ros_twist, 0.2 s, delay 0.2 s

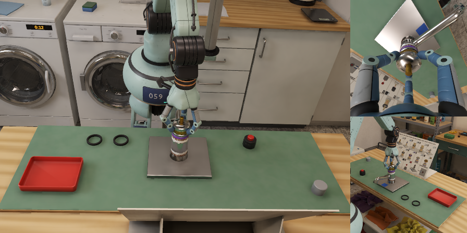R 435 64 148, 0 0 -100, -32 95 0, 44, tips 0 -30 146, 26 15 146, -26 16 146. Base. Camera 1176 -7 764, -79 5 -62, 3 100 5

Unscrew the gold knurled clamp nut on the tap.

twist: {linear: {x: 0.003, y: -0.003, z: 0.000}, angular: {x: 0.00, y: 0.02, z: 2.08}}
gripper: {position: 0.030}
thumb: {thumb_x: 0.000, thumb_y: 0.000, thumb_z: 0.000}
index: {index_x: 0.000, index_y: 0.000, index_z: 0.000}
middle: {middle_x: 0.000, middle_y: 0.000, middle_z: 0.000}
cmd_vel: {linear: {x: 0.000, y: 0.000}, angular: {z: 0.00}}
